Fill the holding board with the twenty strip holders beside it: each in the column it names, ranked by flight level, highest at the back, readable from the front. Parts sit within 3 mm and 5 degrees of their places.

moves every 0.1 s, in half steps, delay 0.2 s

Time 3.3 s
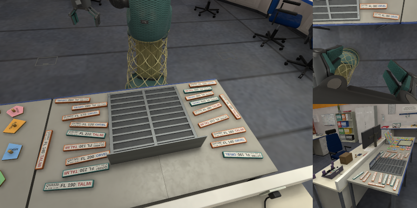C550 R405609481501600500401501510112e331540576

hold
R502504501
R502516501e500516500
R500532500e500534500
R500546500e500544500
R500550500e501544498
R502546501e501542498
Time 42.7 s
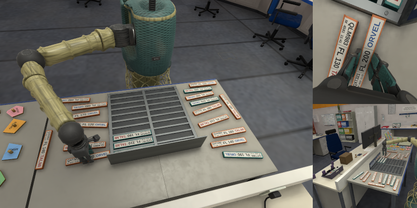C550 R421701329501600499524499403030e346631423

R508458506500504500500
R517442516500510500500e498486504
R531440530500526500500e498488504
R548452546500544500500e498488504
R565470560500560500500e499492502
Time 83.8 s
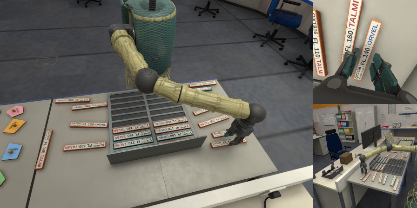C550 R606693354501600501519501402041e491628391

hold
R500502500
R500508500
R500516500
R500524500
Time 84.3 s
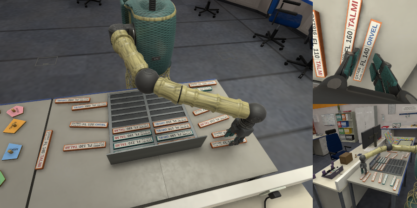C550 R606694354501600500519500402041e491628391

R500526500
R500520500
R500514500
R500508500e498512499
R500504500501500498482
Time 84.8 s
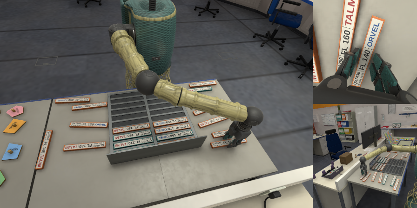C550 R606699354501600500519500402041e492631391

hold
hold
hold
hold
R500490500
R499480502500500500490
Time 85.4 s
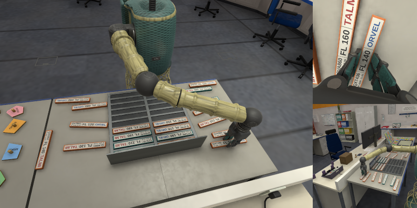C550 R606700354502600501519500402030e491632390

R497460505500504500500
R492446511500510500500e488472496
R482446525500526500500e472468492
R473460538500544500500e461468488
R461476547502560501500e444474486
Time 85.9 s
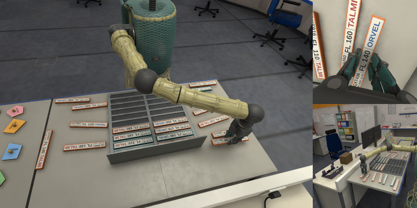C550 R605693355502600501515500401030e489628390

R450490555502570501500e439480483
R442498557502576501500e432480484
R439498556502578501500e432476486
R435500549502578501500e433478489
R432502543502578501500e428480491
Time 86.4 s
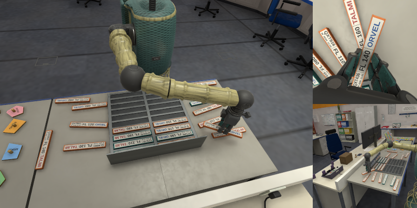C550 R594687368502600500459500409030e474620386

R427500536503578499500e427478493
R423498529503578499500e426478494
R421500521504578502500e427480497
R419500511502578501500e425478501
R419500502502578501500e424482502
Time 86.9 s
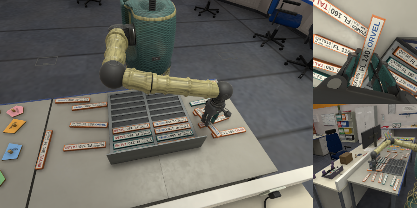C550 R575687379502600500408502461030e454614383

R417500494502578501500e423484504
R420500484502578501500e424484507
R423500479502578501500e429484510
R425500476502576501500e433486512
R429500471500576500500e437488512
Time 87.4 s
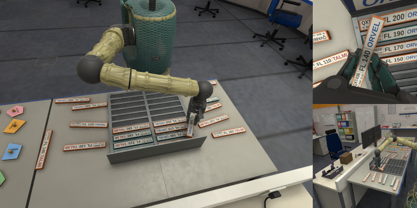C550 R553687379502600500406502534030e433609384

R438510471499576502500e447494510
R449516473499574502500e460498508
R464520478500564500500e474496506
R476516485500552500500e482498504
R488512493500534500500
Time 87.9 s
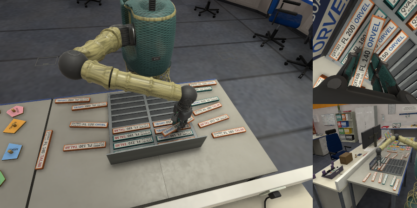C550 R534689371501600500452501588030e417607387

R496506495500516500500
R498500499500506500500
R500498500
hold
hold
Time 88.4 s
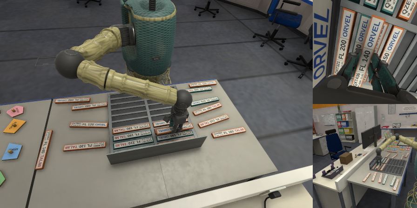C550 R531692369501600500479500598030e414606387

B499500500
B491500500
B476500500
B462500500
B454500499
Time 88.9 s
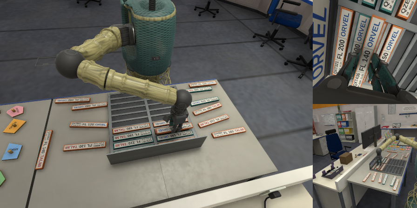C550 R530692371501600501479500598030e414606389

B452500499
B459500499
B471500500
hold
hold
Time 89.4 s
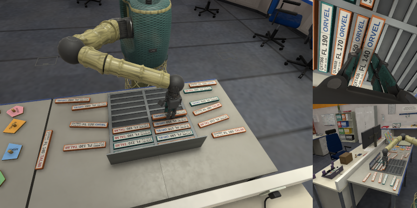C550 R525691393501600500479501598030e408606411

hold
hold
hold
hold
hold
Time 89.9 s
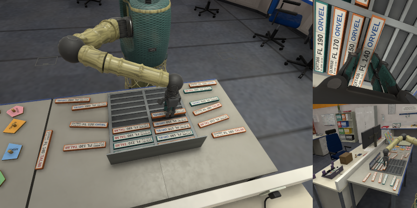C550 R524691396501600500479500598030e408606414

hold
hold
hold
R500508500
R500518500
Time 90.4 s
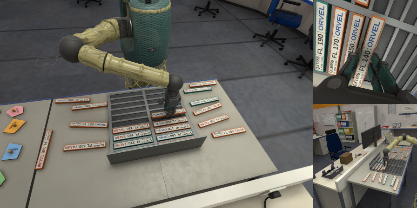C550 R524692396501600500479500598030e408606414

R503524499
R503524499499500502500
R500520500
R500514500e499512497
hold
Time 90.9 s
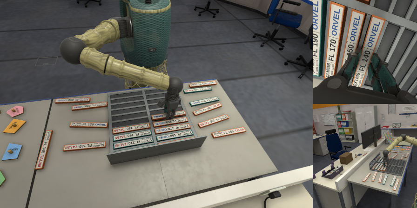C550 R524697395501600500478500598030e409608414

R500504500500500500510
R502502501500500500504
hold
R500500500
hold
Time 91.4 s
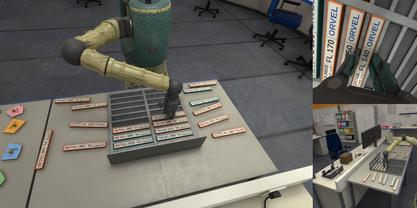C550 R524699395501600500479500598034e409609413

hold
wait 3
R502490501
R503480499
R508464498
R521452495e515482501
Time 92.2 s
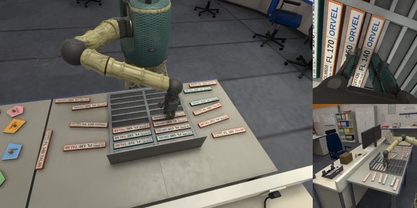C550 R524698395501600500479500598034e409609413

R546454486e539488496
R572466475500500500507e568492491
R596482465e595500487
R614494461e613508488
R622500459e625514492
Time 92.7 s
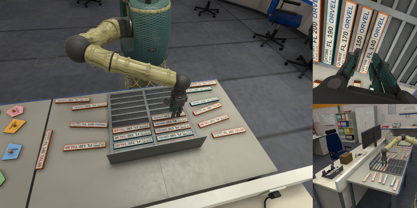C550 R534687392501600500478500598034e418605413

R625500458e628518498
R626500459e629522505
R626500459e632528512
R623504457e635532520
R617506459e633534528
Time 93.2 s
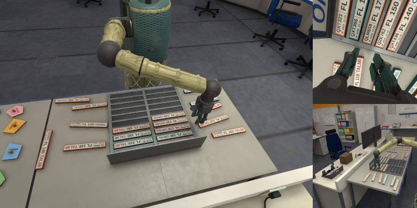C550 R567686381500600501479499598041e452609412

R606514464e625538533
R591520469e610540536
R567526477497498496500
R545524483
R524516490498500499500
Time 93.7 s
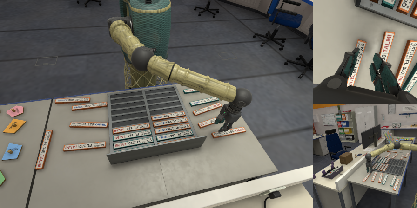C550 R597689371500600501479499598041e488620420

R511508497
hold
hold
R499500497
hold
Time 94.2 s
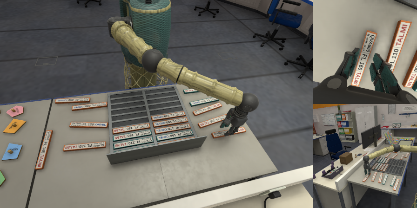C550 R604693368501600500478500598041e497624424

hold
R499508502
R500518500
R502526501
R502526501
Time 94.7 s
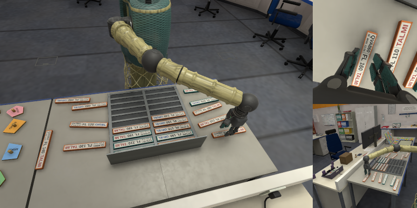C550 R604694368501600500478500598041e497624424

R500520500
R500514500
R500508500
R500504500499500502482
hold
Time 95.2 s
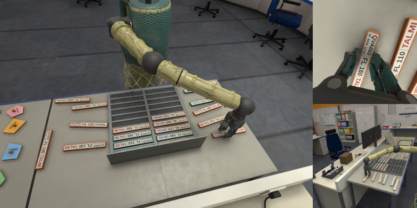C550 R604700368501600500478500598041e497627424

hold
hold
R500498500
R500490500
R499478502500500500490
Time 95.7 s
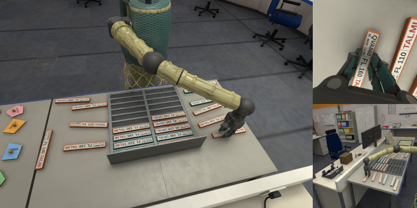C550 R604701368500600500478500598030e498627424

R492458502500496500500e482480495
R480442503500490500500e465472488
R456442506501474498500
R432454509501456498500
R406472511502440501500e389468461
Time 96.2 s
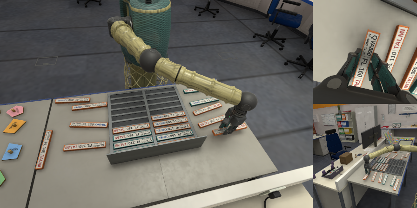C550 R601691369501600499472501596029e494623422

R390488514502428501500e371482461
R383498515502422501500e369486466
R379500515502422501500e369492473
R378500516502422501500e370498480
R380500517502422501500e373504487
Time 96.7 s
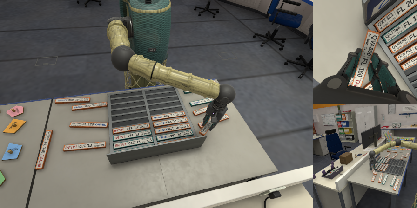C550 R577685372502600499425502567029e463614412

R379500515503420504500e380502495
R379502515503420504500e379506501
R381500515502422501500e378506507
R380500517502422501500e380508513
R378500516502422501500e383508519
